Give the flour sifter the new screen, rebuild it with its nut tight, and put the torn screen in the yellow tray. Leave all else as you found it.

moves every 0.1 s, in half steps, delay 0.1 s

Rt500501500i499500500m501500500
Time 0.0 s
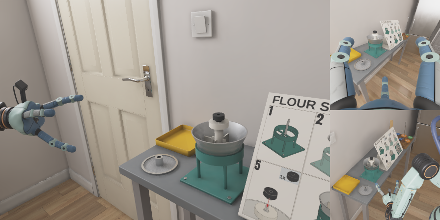C520 R431558403599507486484543411142t500418647i571541647m429541647e382476375

R507504492509506503500t500512500i490494500m510494500
R515508480525514507500
R527512465544524509500t500510499i491495499m509495499
R536518451559534512500t500507499i491495499m509495499
R536520445567542513500t500506500i490495500m510495500
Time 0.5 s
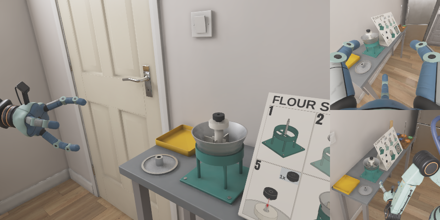C520 R437561396594520473467566433118t500432646i558533647m442533647e387472371

R531520447571546510500t500505500i490494500m510494500
R525520452569548507500t500506500i489494500m511494500
R520520454568552505500t500507500i490494500m510494500
R515516458567554502500t500508500i490494500m510494500
R511514463564554499500t500509500i490494500m510494500
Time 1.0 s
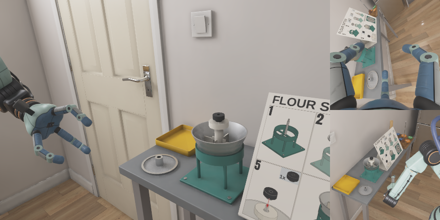C520 R443567382575549456448585507087t500443647i542525647m458525647e396465360

R507514467563556497500t500509500i490494500m510494500
R507512473561560496500t500509500i490494500m510494500
R505510479559560495500t500511500i491495500m509494500
R504508482560562493500t500512500i496497500m504497500
R503504486556564492500t500512500i496498500m504498500
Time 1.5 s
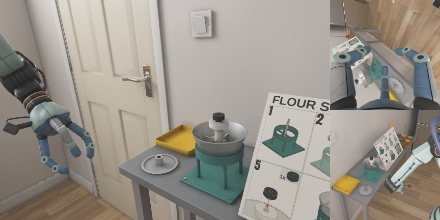C520 R444571375553572455477563575056t500459647i529517647m471516647e400459348

R503502491554566491500t500502500i498499500
R506500496554564491500t500509498i485492495m515492495
R505496498551566493500t500505500i499500500m501500500
R506492500549566492500t500513497i487493495m513493495
R509490505549566492500t500500501i506503502m494504502
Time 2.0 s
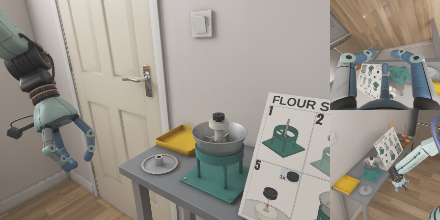C520 R445571374535588469538518591035t500471646i521512645m479512645e400454336

R513486507549568494500i506503502m494503502
R514484507549570494500
R518480509548572496500
R520476509546570495500
R524470510546570495500
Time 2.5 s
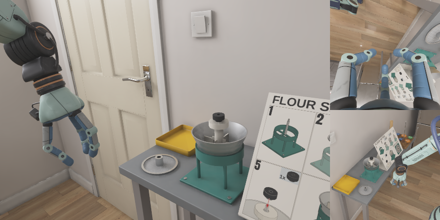C520 R449567377527596491586480546045t500469647i526515647m474515647e397451325

R526468511547570498500
R529464508547570499500
R530460506547570499500
R532458505547570499500
R535454502549570500500
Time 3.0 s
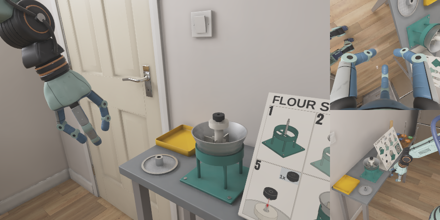C520 R457556380530594516592475470045t500469647i527515647m474515647e390449315

R538450501549568500500
R539448497551566501500
R541444493552566501500
R542440489552566503500
R539440486550560503500
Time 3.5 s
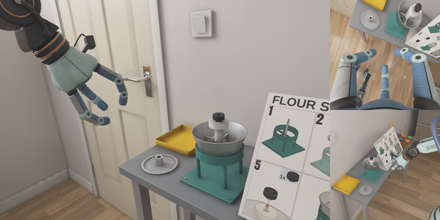C520 R469541379545582535553506415045t500469647i527515647m474515647e381448308

R536444483546554501500
R529454485537542502500
R521466488527530501500
R513482494515516499500
R505494498
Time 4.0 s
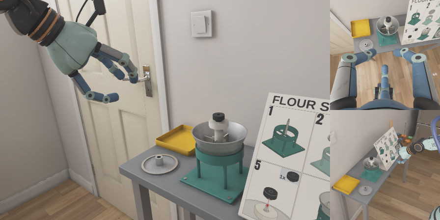C520 R476529376558571541521535409045t500469647i527515647m474515647e375448305

hold
R500500500500500500500
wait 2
B504500500
B513499500
B526498500
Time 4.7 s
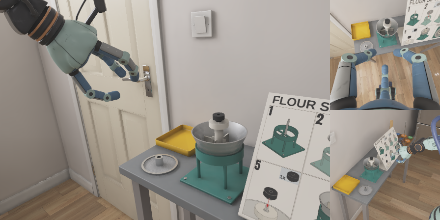C520 R477529377558570541521536409045t500469647i527515647m474515647e377448306

B540497500
B550496500
B556495500
B560495500
B561495501
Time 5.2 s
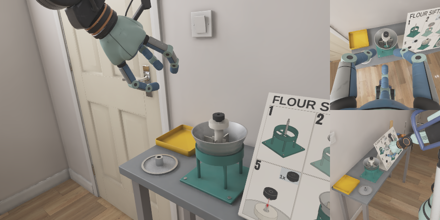C520 R502529391558571541521536409045t500469647i527515647m474515647e401448319

B559496501
B553496500
B546496500
R495498496 B536497500
B523498500
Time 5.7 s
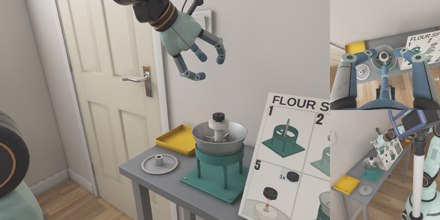C520 R527530405558571541521535409045t500469647i527515647m474515647e425448333

B510499500
hold
hold
hold
hold
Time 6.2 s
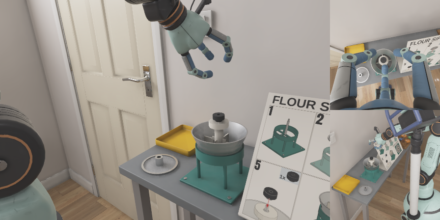C520 R528529406558571541521536409045t500469647i527515647m474515647e427448334

hold
hold
hold
R501506503499508510500t500501500i499500500
R504512506495518520500
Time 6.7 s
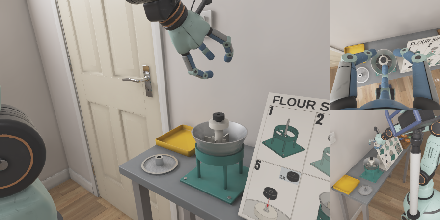C520 R528530406557572539518536408045t500469647i526515647m474515647e428448335

R506516508494524523500
R504516506496526524500
R502516505495526526500
R504516506495524526500
R506516508493524525500
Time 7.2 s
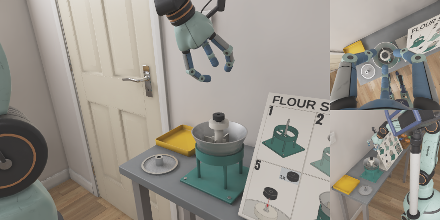C520 R529535407545586523488532406044t500470647i526515647m474515647e438448341

R506516508493524525500
R504516508495524526500
R504516506495526526500
R506518506496524524500
R506520508496524524500
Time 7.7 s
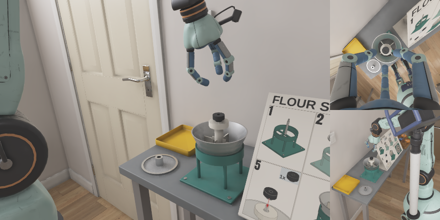C520 R530540409527596510460521411044t500470647i526515647m474515647e449450350

R506522506495524526500
R506524506493524525500
R506530506493526525500
R504536506496524524500
R503536503498516518500
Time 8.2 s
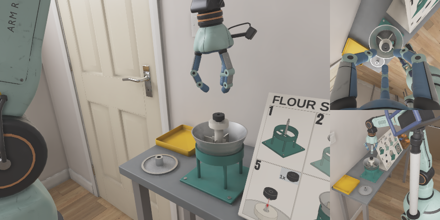C520 R530547410505600501437504423044t500470647i526515647m474515647e462455360

R504534501499510510500
R502520501499504504500
hold
R498500499
hold
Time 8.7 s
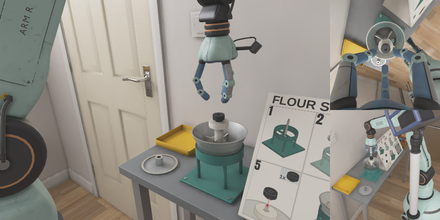C520 R531552411500600500433500426044t500470647i526515647m474515647e465457362

hold
hold
R500522500
R498544499
R498552499
R498550499
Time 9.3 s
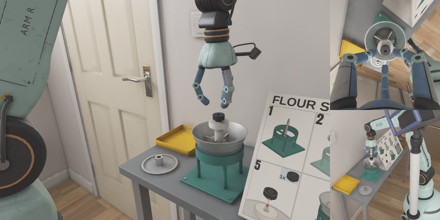C520 R530558410500600500433500426044t500470647i526515647m474515647e467458364

R500540500
R500528500
R500514500
hold
hold
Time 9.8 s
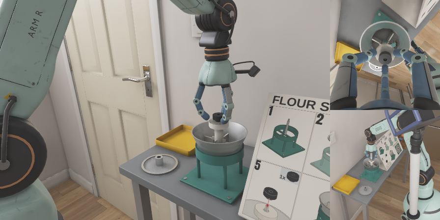C520 R530566410500600500433500426044t500470647i526515647m474515647e469460365

Rt500505500i496497500m505497500
hold
Rt500505500i496497500
Rt500505500i496497500m505497500
Rt500505500i496497500m505497500
Rt500505500i495497500m505497500
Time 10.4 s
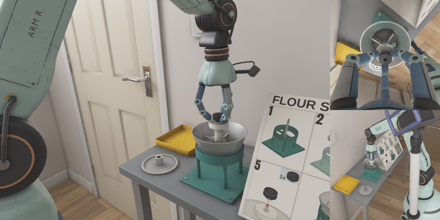C520 R530566410500600500433500426031t500477647i521512647m480512647e469460365

Rt500500499i499500500m505497500
Rt500504498i495497497m505497497
Rt500511495i486492493m513492493
Rt500517492i479488488m520489488
R501500498500498500500t500514494i483491491m516491491
R501500498500484500500t500513495
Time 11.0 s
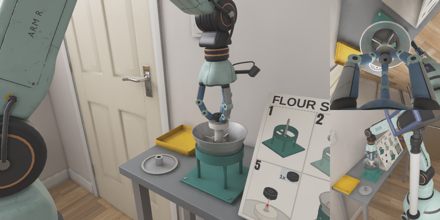C520 R530566410500600500434500425025t500479646i518510646m483509646e469460365

R500500500500468500500i484491492
R500500500500452500500t500514494i482489490m518491490
R500500500500436500500t500512495i485488492m517494492
R500500500500418500500t500513494i485485491m521495490
R500498500500404500500t500515493i485482489m525497488
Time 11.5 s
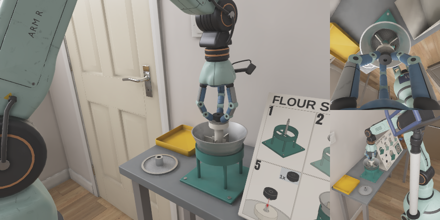C520 R530566410500600500480500402024t500480646i514516646m480503646e469460365

R500498500500398500500t500517492i485477488m528499487
R500498500500398500500i486476488
R500498500501398498500i485477487m528498486
R502500501501398498500i481480486m525496487
R503500503500394500500
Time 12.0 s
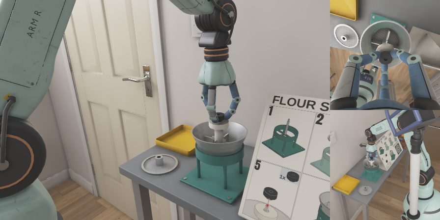C520 R530566410500600500570500428023t500481646i520511647m485508646e469460365

R505500504500398500500
R502500505500398500500
R502500505500398500500
R502500507500398500500
R500500506500396500500
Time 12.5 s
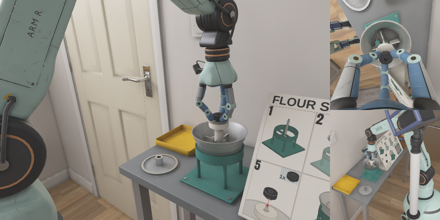C520 R530566409500600500598500518023t500481646i520511647m485508646e469460365

R500500506500398500500
R498500506500398500500
R496500505501396498500t500516492m523496487
R496500505500396500500
R496500505498396499500
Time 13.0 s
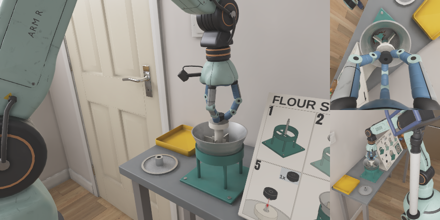C520 R531566410500600501540500592023t500481646i520511647m485509646e470460365

R494500504498398499500
R493500502500398500500
R493500502500396500500
R494500500498398499500
R494500500498396499500
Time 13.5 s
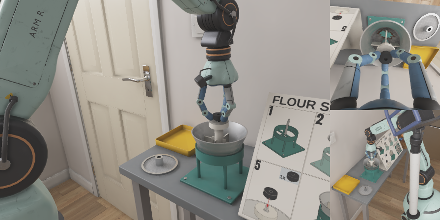C520 R531566410500600500446500584023t500481646i520510647m485509646e470460365

R494500498500396500500
R494500498500398500500i478482485m523497488
R495500496500398500500
R496500494500398500500
R498500495501396498500
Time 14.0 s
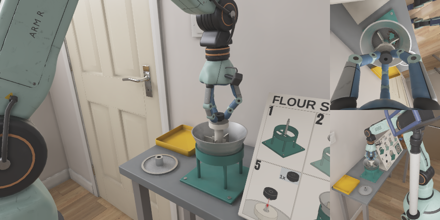C520 R530566411499600500400499502023t500481646i520510647m485509646e470460365

R498500495501406498500
R499500496500442500500
R500502494500480500500
R502502494500496500500i477483485m521496489
hold
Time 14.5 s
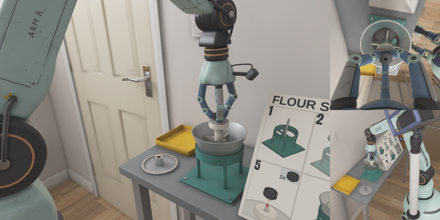C520 R530566411500600500410500457023t500481646i520510646m485509646e469460365

hold
R502500494500504500500t500512495i482487490m516497493
R502498494500506500500t500504499i494495498m506499498
R502498494500508500500t500499500i501500500m499500500
R501500496500516500500t500497500i503501500m498502500
R501500496500552500500t500496499i504502499m497503499
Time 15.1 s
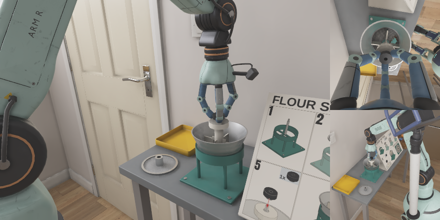C520 R530566411500600500408500461027t500479647i521511647m483510647e469460365

R501500498500590500500i503502500
R501500498500608500500i501501500
R500500500500610500500
R500500500500608500500
R500500500502608501500m499500500
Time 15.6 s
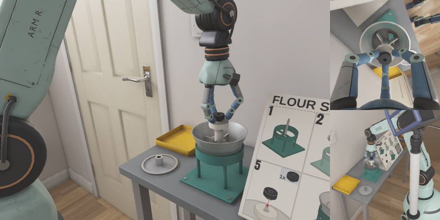C520 R530566410500600500411500546034t500476646i524513646m481512646e469460365

R500500500502608501500t500499501m498501501
R500500500500608500500i499500500m497501501
R500500500499608502500t500499501i499501500
R500500500501608503500t500499500
R500500500500608500500
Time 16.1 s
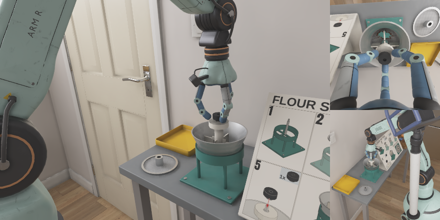C520 R530566410500600500494500600036t500474647i523513646m478513646e469460365

R500500500500610500500
R500500500500610500500
R500500500500610500500
R500500500502610501500
R500500500502608501500
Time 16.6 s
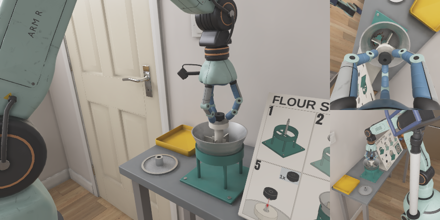C520 R530566410500600500583500555036t500474646i523513646m478513646e469460365

R500500500500610500500
R500500500500610500500
R500500500500610500500
R500500500500610500500
R500500500502610501500
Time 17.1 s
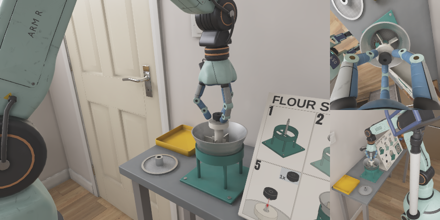C520 R530566410500600500590500456036t500474646i523513646m478513646e469460365

R500500500502610501500
R500500500500610500500
R500500500500610500500
R500500500500610500500
R500500500500610500500
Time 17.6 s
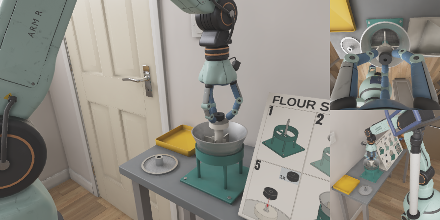C520 R530566410500600500507500400036t500474646i523513646m478513646e469460365

R500500500500610500500
R500500500500600500500
R500500500500562500500
R500500500500522500500
hold
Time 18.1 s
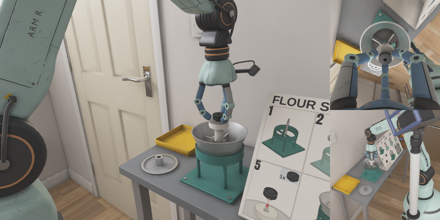C520 R530566410500600500433500426036t500474646i523513646m478513646e469460365

hold
R500500500500496500500t500504500i496498500m504497500
hold
R500500500500496500500t500504500i496497500
R500500500500494500500t500504500i496497500m504498500
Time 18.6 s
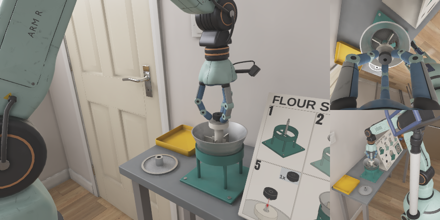C520 R530566410500600500434500425030t500477646i520512647m481511647e469460365

Rt500504500i501500500m502499500
R500500500500488500500t500502499i496498498m503498498
R500502500500450500500t500506497i491494495m509495495
R500502500500412500500t500507497i489493495m510495495
R500500500500394500500t500507497m510495496
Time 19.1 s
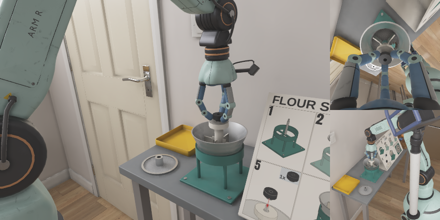C520 R530566410500600500458500409026t500479646i519511646m482510646e469460365

R500500500500392500500t500508497i489493495m512495495
R499500502500390500500t500509496i488492494m513494494
R499500502500388500500i487492494m514493494
R500500500500390500500t500509496
R500500500500390500500
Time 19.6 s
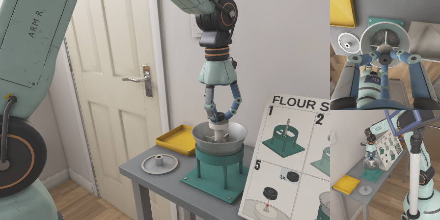C520 R530566410500600500556500417025t500480646i518511646m482510646e469460365

R500500500501390498500i488492494
R500500500501390498500
R500500500500390500500
R500500500498390499500
R500500500498392499500
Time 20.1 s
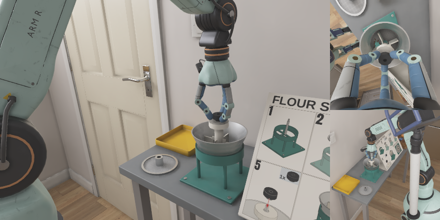C520 R530566410500600500600500507025t500480646i518511646m482510646e469460365

R500500500500390500500
R500500500500388500500m515494493
R500500500500392500500
R499500502500392500500
R499500502500392500500
